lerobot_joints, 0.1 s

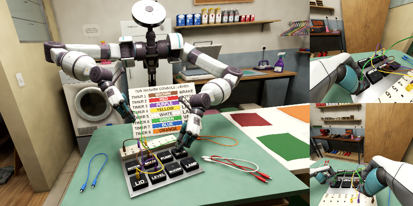R joints 122 60 -115 112 67 -32 77, 723 -172 211, 0 50 -86, 100 0 0, 0, tips 21 46 153, 24 73 155, 9 56 79. L joints 76 42 -74 98 47 -41 73, 773 36 53, 0 -55 -83, -100 1 -1, 0, tips 24 -45 153, 24 -71 155, 9 -55 79. Torso joints 511. Base. Camera 1442 -127 536, -93 8 -35, 11 99 -7
{"right_j1.pos": 121.7, "right_j2.pos": 59.7, "right_j3.pos": -115.2, "right_j4.pos": 112.1, "right_j5.pos": 67.3, "right_j6.pos": -32.1, "right_j7.pos": 76.7, "right_grip.pos": 0, "right_thumb_x.pos": 21.1, "right_thumb_y.pos": 46.3, "right_thumb_z.pos": 152.9, "right_index_x.pos": 24.2, "right_index_y.pos": 72.7, "right_index_z.pos": 154.9, "right_middle_x.pos": 8.9, "right_middle_y.pos": 56.1, "right_middle_z.pos": 78.8, "left_j1.pos": 76.1, "left_j2.pos": 42.5, "left_j3.pos": -74.2, "left_j4.pos": 98.1, "left_j5.pos": 46.9, "left_j6.pos": -40.7, "left_j7.pos": 73.3, "left_grip.pos": 0, "left_thumb_x.pos": 23.6, "left_thumb_y.pos": -45.2, "left_thumb_z.pos": 152.8, "left_index_x.pos": 24.2, "left_index_y.pos": -71.4, "left_index_z.pos": 154.7, "left_middle_x.pos": 8.8, "left_middle_y.pos": -55.4, "left_middle_z.pos": 78.8, "t1.pos": 511.3, "forward.pos": 0.0, "left.pos": 0.0, "turn_left.pos": 0.0}

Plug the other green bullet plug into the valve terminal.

{"right_j1.pos": 120.8, "right_j2.pos": 58.0, "right_j3.pos": -113.7, "right_j4.pos": 113.7, "right_j5.pos": 63.4, "right_j6.pos": -34.0, "right_j7.pos": 81.8, "right_grip.pos": 0, "right_thumb_x.pos": 24.8, "right_thumb_y.pos": 66.4, "right_thumb_z.pos": 145.9, "right_index_x.pos": 27.7, "right_index_y.pos": 51.7, "right_index_z.pos": 147.1, "right_middle_x.pos": 8.8, "right_middle_y.pos": 56.2, "right_middle_z.pos": 78.9, "left_j1.pos": 76.4, "left_j2.pos": 42.7, "left_j3.pos": -74.4, "left_j4.pos": 98.4, "left_j5.pos": 46.7, "left_j6.pos": -40.6, "left_j7.pos": 73.7, "left_grip.pos": 0, "left_thumb_x.pos": 24.0, "left_thumb_y.pos": -48.7, "left_thumb_z.pos": 151.8, "left_index_x.pos": 24.7, "left_index_y.pos": -66.9, "left_index_z.pos": 153.7, "left_middle_x.pos": 8.8, "left_middle_y.pos": -55.5, "left_middle_z.pos": 78.7, "t1.pos": 510.2, "forward.pos": 0.1, "left.pos": 0.0, "turn_left.pos": 0.0}
